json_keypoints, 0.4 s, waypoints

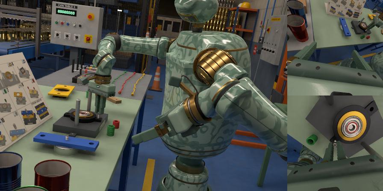R 409 -63 76, 0 0 -100, 71 -71 0, 12. L 309 462 215, 59 -55 -59, -60 -79 14, 110. Base. Camera 466 1118 470, -19 -95 -25, -98 16 13
{"right": {"points": [409.1, -62.8, 195.8, 397.9, -51.7, 75.8, 420.5, -74.3, 75.9]}, "left": {"points": [238.9, 528.3, 285.9, 270.3, 410.9, 224.0, 348.4, 513.2, 205.9]}, "base": [0.0, 0.0, 0.000]}

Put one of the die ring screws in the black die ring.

{"right": {"points": [409.7, -62.7, 185.6, 402.8, -55.7, 65.6, 416.9, -69.8, 65.7]}, "left": {"points": [238.7, 527.9, 286.2, 270.2, 410.4, 224.2, 348.2, 512.8, 206.1]}, "base": [0.1, 0.1, 0.000]}
